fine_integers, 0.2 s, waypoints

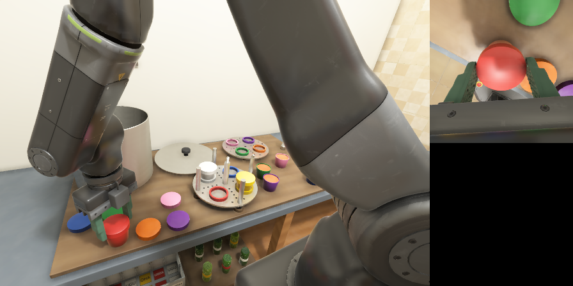R 395 301 65, 0 -1 -100, 57 -82 0, 58. Base. Camera 9 272 451, 78 -43 -45, -46 -89 7
39547,30057,6481,29911,9435,-14,5835,0,0,0

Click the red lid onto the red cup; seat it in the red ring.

39538,30038,5329,29922,9442,15,4518,0,0,-1
